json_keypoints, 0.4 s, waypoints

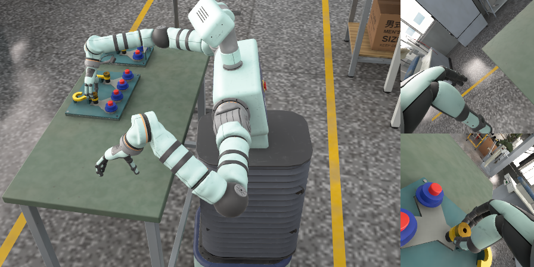R 651 -235 865, 0 0 -100, 25 97 0, 24, tips 13 22 104, 17 59 105, 4 58 104. L 392 428 1088, 0 0 -100, -100 0 0, 81, tips 13 10 103, 18 -89 104, 3 -89 105. Base. Camera 100 1316 2022, 5 -75 -66, -100 -5 -2
{"right": {"points": [650.8, -235.3, 985.4, 645.8, -256.3, 865.3, 657.0, -213.8, 865.5], "thumb": [13.0, 21.8, 104.3], "index": [17.4, 58.6, 104.8], "middle": [3.6, 58.0, 104.3]}, "left": {"points": [392.6, 427.7, 1207.6, 342.1, 427.7, 1087.7, 442.7, 427.6, 1087.5], "thumb": [12.7, 10.3, 103.3], "index": [17.8, -89.0, 104.3], "middle": [3.5, -89.5, 105.3]}, "base": [0.0, 0.0, 0.000]}

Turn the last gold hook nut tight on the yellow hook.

{"right": {"points": [652.0, -235.0, 985.7, 641.6, -244.8, 865.8, 662.2, -227.0, 865.6], "thumb": [13.0, 31.3, 102.1], "index": [17.5, 52.5, 103.2], "middle": [3.6, 56.0, 104.1]}, "left": {"points": [392.4, 427.1, 1207.9, 341.8, 427.2, 1088.0, 442.4, 427.1, 1087.8]}}
